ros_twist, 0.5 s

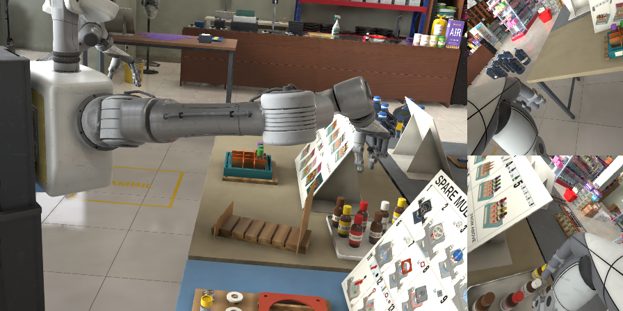R 696 -444 201, 1 -4 -100, 100 3 1, 17, tips 15 27 134, 16 74 136, 7 47 80, -11 43 71. L 453 499 247, 0 0 -100, -100 0 0, 104, tips 9 10 133, 25 -112 135, 7 -113 135, -11 -113 131. Base. Camera -430 -1271 655, 60 74 -32, 79 -61 7

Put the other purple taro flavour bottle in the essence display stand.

right_twist: {linear: {x: 0.043, y: -0.216, z: -0.049}, angular: {x: 0.05, y: 0.04, z: -0.03}}
right_gripper: {position: 0.017}
right_thumb: {thumb_x: 0.000, thumb_y: 0.000, thumb_z: 0.000}
right_index: {index_x: 0.000, index_y: 0.000, index_z: 0.000}
right_middle: {middle_x: 0.000, middle_y: 0.000, middle_z: 0.000}
right_ring: {ring_x: 0.000, ring_y: 0.000, ring_z: 0.000}
left_twist: {linear: {x: 0.000, y: -0.001, z: 0.000}, angular: {x: 0.00, y: 0.00, z: 0.00}}
left_gripper: {position: 0.104}
left_thumb: {thumb_x: 0.000, thumb_y: 0.000, thumb_z: 0.000}
left_index: {index_x: 0.000, index_y: 0.000, index_z: 0.000}
left_middle: {middle_x: 0.000, middle_y: 0.000, middle_z: 0.000}
left_ring: {ring_x: 0.000, ring_y: 0.000, ring_z: 0.000}
cmd_vel: {linear: {x: 0.000, y: 0.000}, angular: {z: 0.000}}
